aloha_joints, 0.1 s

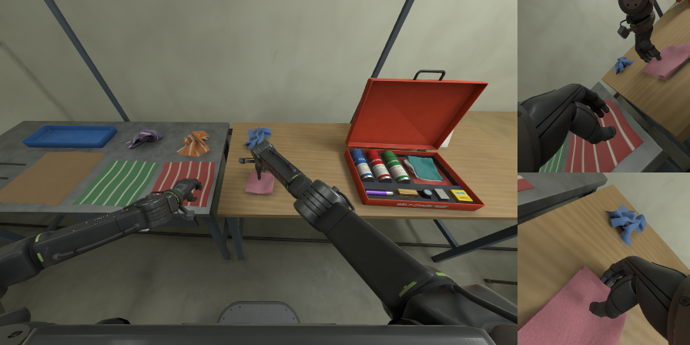R joints 58 -9 -48 30 20 -61 39, 651 -2 27, -21 1 -98, 98 -6 -21, 36, tips 13 15 104, 18 64 105, 3 64 105, -10 64 102, -23 65 91. L joints 35 67 -66 122 2 -44 74, 496 232 101, 33 -6 -94, -92 17 -34, 24, tips 12 -21 104, 18 -58 105, 3 -57 105, -10 -58 102, -23 -60 91. Torso joints 769. Base. Head 0 49. Camera 132 2 636, 66 0 -75, 0 -100 0
[0.608, 1.169, -1.159, 2.122, 0.040, -0.774, 1.283, 0.30, 0.012, -0.021, 0.104, 0.018, -0.058, 0.105, 0.003, -0.057, 0.105, -0.010, -0.058, 0.102, -0.023, -0.060, 0.091, 1.013, -0.156, -0.838, 0.517, 0.351, -1.067, 0.674, 0.45, 0.013, 0.015, 0.104, 0.018, 0.064, 0.105, 0.003, 0.064, 0.105, -0.010, 0.064, 0.102, -0.023, 0.065, 0.091, 0.769, 0.000, 0.000, 0.000, 0.002, 0.851]

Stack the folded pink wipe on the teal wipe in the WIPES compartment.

[0.607, 1.167, -1.159, 2.121, 0.039, -0.774, 1.283, 0.30, 0.012, -0.021, 0.104, 0.018, -0.057, 0.105, 0.004, -0.058, 0.105, -0.010, -0.058, 0.102, -0.023, -0.060, 0.091, 1.006, -0.112, -0.941, 0.593, 0.400, -1.063, 0.739, 0.45, 0.012, 0.014, 0.104, 0.018, 0.064, 0.105, 0.003, 0.064, 0.106, -0.010, 0.064, 0.102, -0.023, 0.066, 0.091, 0.770, 0.000, 0.000, 0.000, 0.004, 0.850]
